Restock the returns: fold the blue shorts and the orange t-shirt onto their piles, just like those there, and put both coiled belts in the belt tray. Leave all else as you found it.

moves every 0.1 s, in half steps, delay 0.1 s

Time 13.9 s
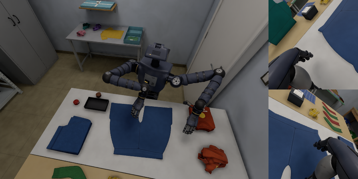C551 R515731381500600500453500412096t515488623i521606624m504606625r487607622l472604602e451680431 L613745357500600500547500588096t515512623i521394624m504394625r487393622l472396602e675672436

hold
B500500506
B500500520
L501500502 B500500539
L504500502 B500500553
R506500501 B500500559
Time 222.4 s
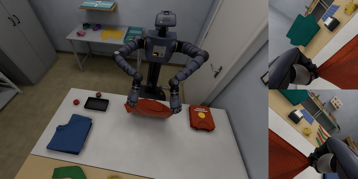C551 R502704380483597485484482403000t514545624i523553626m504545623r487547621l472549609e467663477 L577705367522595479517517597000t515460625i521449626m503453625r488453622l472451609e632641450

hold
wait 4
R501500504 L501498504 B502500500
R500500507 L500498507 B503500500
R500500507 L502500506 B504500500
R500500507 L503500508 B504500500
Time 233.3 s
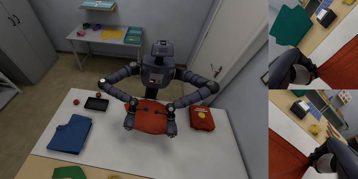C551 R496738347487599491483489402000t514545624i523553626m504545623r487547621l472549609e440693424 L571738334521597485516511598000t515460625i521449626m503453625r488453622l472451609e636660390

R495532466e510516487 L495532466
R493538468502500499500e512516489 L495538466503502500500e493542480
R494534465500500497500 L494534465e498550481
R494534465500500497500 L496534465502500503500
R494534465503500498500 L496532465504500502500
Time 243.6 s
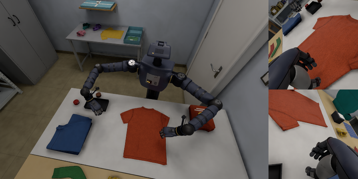C551 R427746391500600500572500431028t515525625i521568625m504569625r487569622l472571609e418703483 L568746340500600500597500477028t515475624i521431626m504431625r487432622l473429609e655695376

R564498499500506500500 L506500485500496500500
R579498498500506500500 L509502478500496500500
R587498500500508500500 L509502476500496500500
R589500498500508500500 L508504477500496500500
R589500498500508500500 L508504477500496500500
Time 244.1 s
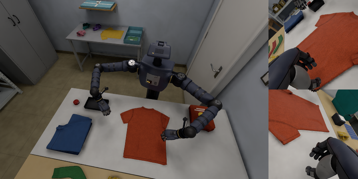C551 R447746391500600500568500426026t515526624i521567625m504568625r487568622l473570609e418703484 L570746335500600500598500480030t515476624i521431626m504431625r487431622l473428609e654695376

R589500498500508500500 L506504475500496500500
R590498497499508498500e500496477 L506506475500496500500
R589498498499508498500 L505506476500494500500
R589498498500508500500 L505506476
R589500498502508499500 L505506476497496500500
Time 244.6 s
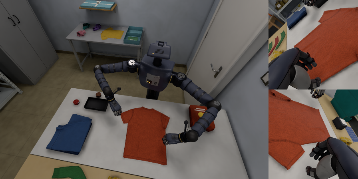C551 R471746390500600500562500422026t515526624i521567625m504568625r487568622l473570609e418703479 L572748328500600501599500484030t515476624i521431626m504431625r487431622l473428609e653696375

R589500498502508499500 L502506476497496500500
R587500500500508500500 L501508474500496500500
R589500498500508500500 L501508474500496500500
R589500498500508500500 L500508477500494500500
R589498498499508498500e528502424 L498508477
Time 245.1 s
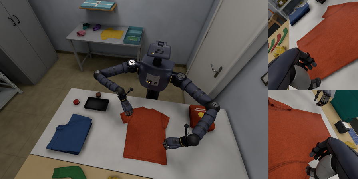C551 R496746390500600500556501417026t515526624i521567625m504568625r487568622l473570609e421706463 L572750321500600500599500488030t515476624i521431626m504431625r487431622l473428609e650697372

R589498498499510498500e534506422 L498508477500496500500e484498492
R587500500500510500500e543512418 L498508477498496501500
R589502498500512500500e552512413 L496510475
R589506498500516500500e561512412 L496512475497498500500
R589508498500518500500e568510414 L495512476
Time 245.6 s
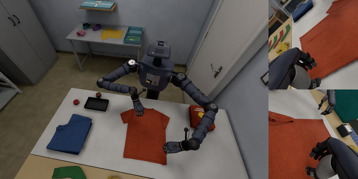C551 R520746389500600500547500412026t515526624i521567625m504568625r487568622l473570609e431708441 L571752315500600500600500491030t515476624i521431626m504431625r487431622l473428609e646698370

R586512498500518500500 L495514476497500500500
R586516498500520500500 L492514476
R586520501500520500500 L494514475497500500500
R586522501500518500500 L494516475496500501500
R584526499499518498500 L492518476
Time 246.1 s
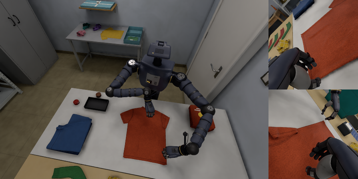C551 R544750388499600500531500405026t515526624i521567625m504568625r487568622l473570609e453713419 L570756308500600497600500491030t515476624i521431626m504431625r487431622l473428609e640700367

R583528498499518498500e596516458 L491518474497500500500
R582530499500518500500 L491518474497500500500
R582530499500518500500 L489520476496500501500
R583532500500518500500 L489520476
R580532500500518500500 L489520476497500500500
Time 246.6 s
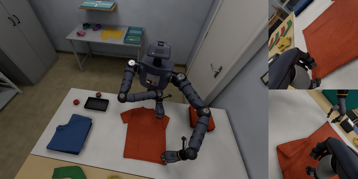C551 R567758388500600501514501401026t515526624i521567625m504568625r487568622l473570609e480718408 L567762301499600495600500491030t515476624i521431626m504431625r487431622l473428609e633703364

R564526499500514500500 L490516480497500500500e473500490
R546518501497510500500 L492512486e482500496
R521508502 L495504494
R506502501 L497502500
hold
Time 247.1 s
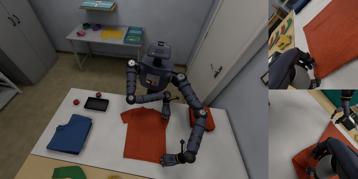C551 R580763388500600500504500400026t515526624i521567625m504568625r487568622l473570609e498722407 L565765297499600493600500491030t515476624i521431626m504431625r487431622l473428609e627704362

hold
hold
R500508503 L502508499
R501518504e500518507 L502518499
R501524504e501528512 L500522500
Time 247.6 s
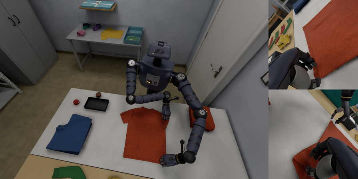C551 R580765388500600500504500400026t515526624i521567625m504568625r487568622l473570609e498723407 L565767296499600493600500491030t515476624i521431626m504431625r487431622l473428609e626705362

R500524503e501528512 L500522497
R500522500e500530513 L500522497
R500520500e501526512 L500522500
R500512500e500516507 L500514500
Re500506503
